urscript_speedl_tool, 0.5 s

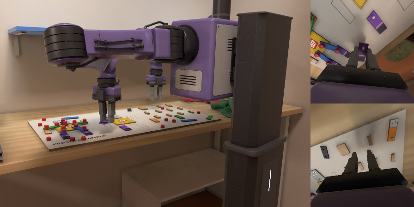R 6 256 1432, -1 100 -1, 91 1 41, 30. L -175 258 995, 0 100 0, 90 0 -43, 25. Base. Camera 321, 0 19 98, 100 -1 0

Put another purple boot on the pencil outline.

speedl(in_tool([0.062, 0.147, 0.022, 0.00, 0.01, 0.09]), a=5) # right
rq_move(174) # right
speedl(in_tool([0.203, 0.134, 0.012, 0.01, 0.00, -1.58]), a=5) # left
rq_move(255) # left
set_base([0.000, 0.000, 0.000])
